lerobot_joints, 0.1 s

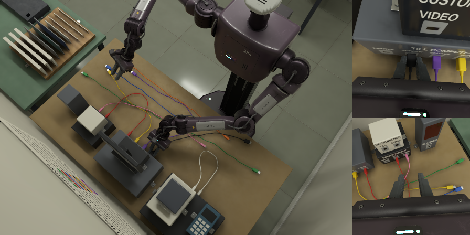R joints 88 103 -100 121 -41 -25 -68, 472 -474 222, 63 -17 -76, -26 -96 -1, 29. L joints 46 -5 -72 52 -8 -59 -101, 626 -105 36, 63 0 -77, 0 -100 0, 20. Torso joints 846. Base. Camera 807 233 1475, -27 -24 -93, -64 77 -1
{"right_j1.pos": 87.8, "right_j2.pos": 103.2, "right_j3.pos": -99.9, "right_j4.pos": 120.6, "right_j5.pos": -41.2, "right_j6.pos": -24.7, "right_j7.pos": -68.3, "right_grip.pos": 26, "left_j1.pos": 45.7, "left_j2.pos": -5.1, "left_j3.pos": -71.8, "left_j4.pos": 52.4, "left_j5.pos": -8.2, "left_j6.pos": -58.9, "left_j7.pos": -101.4, "left_grip.pos": 18, "t1.pos": 846.0, "forward.pos": 0.0, "left.pos": 0.0, "turn_left.pos": 0.0}

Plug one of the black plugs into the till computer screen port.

{"right_j1.pos": 87.8, "right_j2.pos": 103.2, "right_j3.pos": -99.9, "right_j4.pos": 120.6, "right_j5.pos": -41.2, "right_j6.pos": -24.8, "right_j7.pos": -68.3, "right_grip.pos": 26, "left_j1.pos": 45.6, "left_j2.pos": -5.1, "left_j3.pos": -71.8, "left_j4.pos": 52.4, "left_j5.pos": -8.2, "left_j6.pos": -58.9, "left_j7.pos": -101.4, "left_grip.pos": 29, "t1.pos": 846.0, "forward.pos": 0.2, "left.pos": -0.1, "turn_left.pos": 0.0}
